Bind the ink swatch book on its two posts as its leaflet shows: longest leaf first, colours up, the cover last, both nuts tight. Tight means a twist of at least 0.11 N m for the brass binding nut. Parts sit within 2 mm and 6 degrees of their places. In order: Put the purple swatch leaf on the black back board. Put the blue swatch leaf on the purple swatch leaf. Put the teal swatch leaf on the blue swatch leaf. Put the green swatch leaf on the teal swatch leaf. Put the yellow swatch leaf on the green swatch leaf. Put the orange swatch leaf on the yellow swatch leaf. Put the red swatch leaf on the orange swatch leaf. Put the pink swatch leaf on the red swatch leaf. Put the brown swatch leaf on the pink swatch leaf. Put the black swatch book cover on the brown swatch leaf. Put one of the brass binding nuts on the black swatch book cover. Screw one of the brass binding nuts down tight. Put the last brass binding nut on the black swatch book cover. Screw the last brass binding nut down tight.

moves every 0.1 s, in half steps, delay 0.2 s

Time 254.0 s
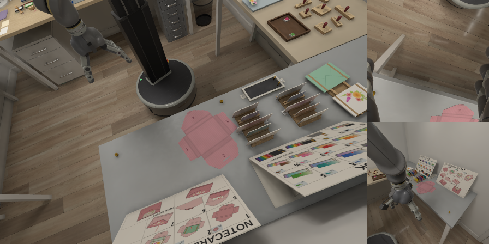C564 R392628381500600500579500562152t500408676i530590678m500590678r470590678e391479440

hold
B503500501
B511500505
B521500511
B532500516
B541501520
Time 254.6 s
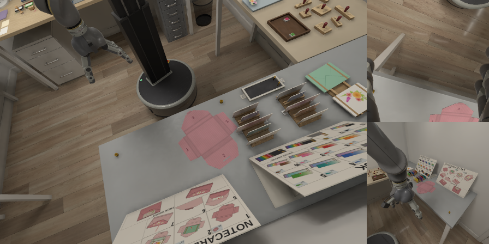C564 R395628379500600500578500562152t500408676i530590678m500590678r470590678e393479438

B549501524
R503500499 B556501527
B562502529
B564502532
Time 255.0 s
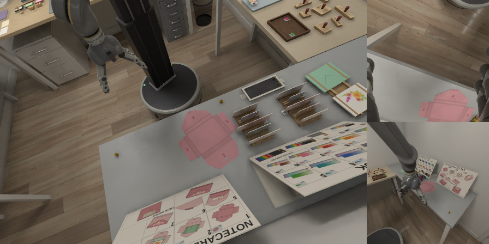C564 R416628364500600500574500567152t500408676i530590678m500590678r470590678e408479425

B566502531
B567502531
B565502531
B560502529
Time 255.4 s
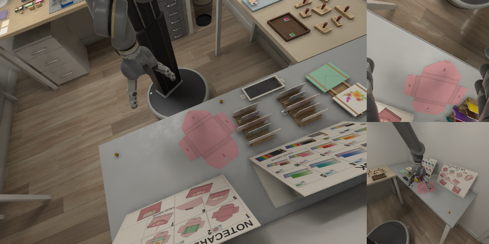C564 R449628345500600500567500574152t500408676i530590678m500590678r470590678e435479405

B555502526
B548501522
B540501518
B531501515
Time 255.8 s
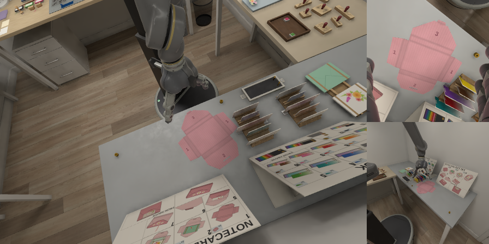C564 R483628329500600500560500580152t500408676i530590678m500590678r470590678e467479385

B521500510
B510500503
hold
hold
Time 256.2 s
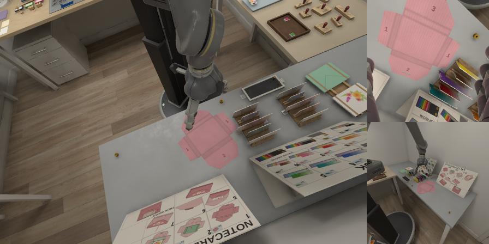C564 R495628324500600500557500582152t500408676i530590678m500590678r470590678e476479380

hold
hold
hold
hold
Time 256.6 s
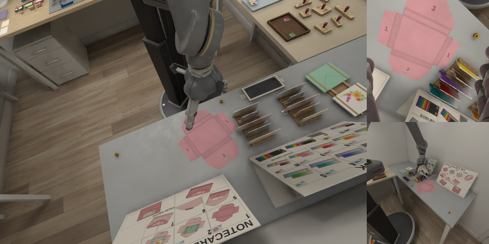C564 R495628324500600500557500582152t500408676i530590678m500590678r470590678e477479380

hold
Ri500504499r500504499
Ri500514494r500514494
Ri500522488r500522488
Ri500520488r500520488
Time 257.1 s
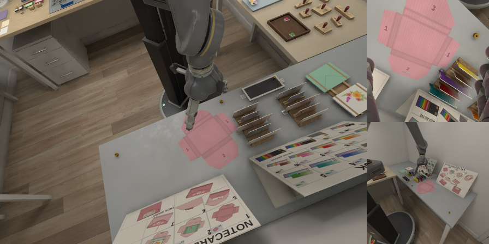C564 R495628324500600500557500582152t500408676i530591678m500590678r470591678e477479380

Ri500516489r500516489
Ri500514489r500514489
Ri500511491r500511491
hold
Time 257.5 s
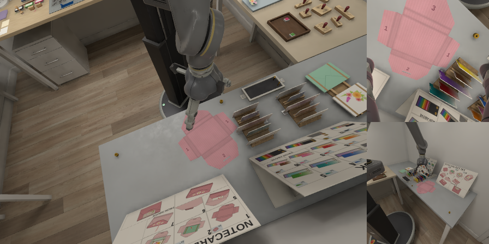C564 R495628324500600500557500582152t500407676i530614666m500590678r470614666e477479380

hold
hold
R506500500
R511500500501502501500
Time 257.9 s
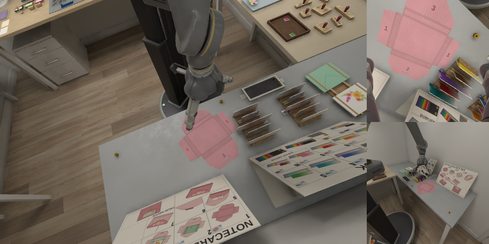C564 R495628324500600500557500582152t500407676i530625657m500590678r470625657e477479380

R520500500504504501500
R528500500504506501500
R535500499504506501500
R541500502506506503500e537508495
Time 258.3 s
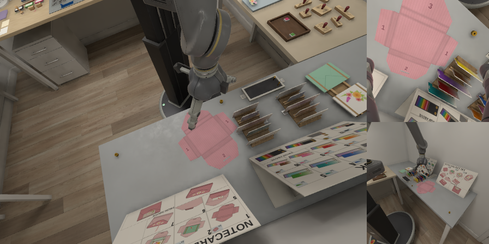C564 R498628324499600502559499581152t500407676i530625657m500590678r470625657e478479379

R548502504506508503500e545510495
R555500505507510504500e545510495
R559500509507510504500e548512495
R565498509507510504500e551512498
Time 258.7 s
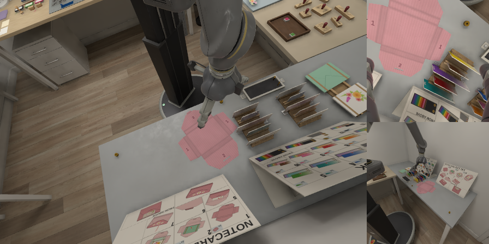C564 R508628325497600506564497577152t500407676i530625657m500590678r470625657e486481378

R571498512507510507500e554514501
R573498518507510507500e557514504
R575498519506510506500e558514508
R575496522506510506500e556514509
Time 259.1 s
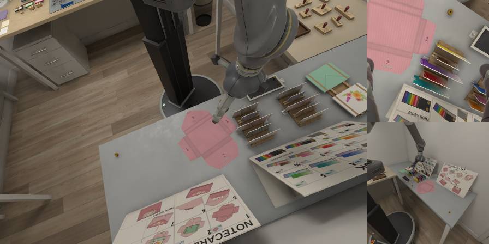C564 R522628328494599512570496572152t500407676i530625657m500590678r470625657e497484377

R575496525507510507500e556516512
R575494528506510506500e556514515
R572496531504510507500e553514518
R567496532504508507500e549514519
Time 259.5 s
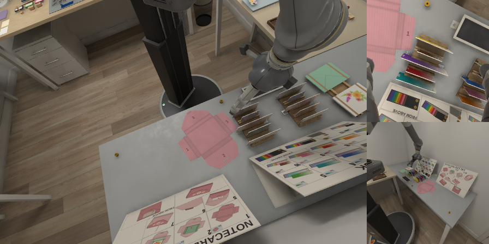C564 R539627333490598517575496565152t500407676i530625657m500590678r470625657e509487379

R562494532503506506500e544512519
R558494531503506506500e538510519
R549496528504506504500e535510516
R541496525503504503500e529508516
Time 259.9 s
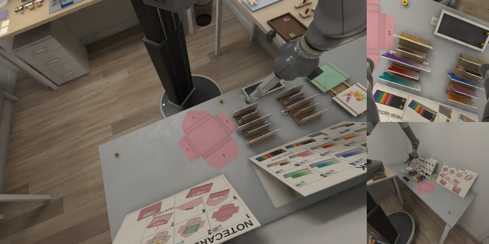C564 R553626340486597520580499561152t500407676i530625657m500590678r470625657e520490384

R534496520501504501500e522506514
R525498517501502501500
R515498510
hold
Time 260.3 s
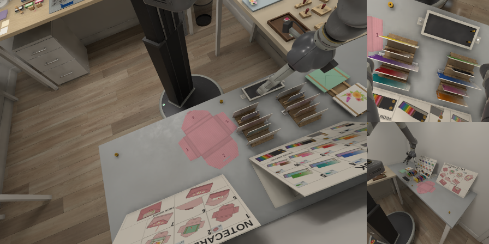C564 R562625345485596522582500558152t500407676i530625657m500590678r470625657e528492388

R501500501500502500500
hold
hold
hold
